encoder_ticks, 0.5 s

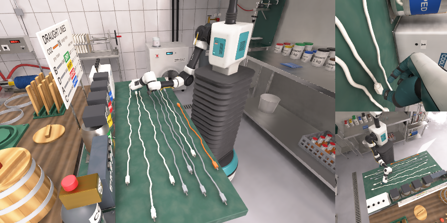R joints 16 8 86 -43 -78 10, 466 -431 842, -29 -63 -72, 91 -42 0, 5, tips 15 33 125, 15 62 125, 6 44 74, -10 40 66, -22 39 59. Torso joints 344. Base. Camera 996 664 1444, -51 -66 -56, -79 61 -1
2232,2136,3028,1558,1165,2163,5,15,33,125,15,62,125,6,44,74,-10,40,66,-22,39,59,344,0,0,2048

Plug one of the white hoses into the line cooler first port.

2227,2129,2976,1540,1202,2209,6,15,31,124,16,63,126,6,43,75,-10,40,66,-21,39,60,344,0,0,2048
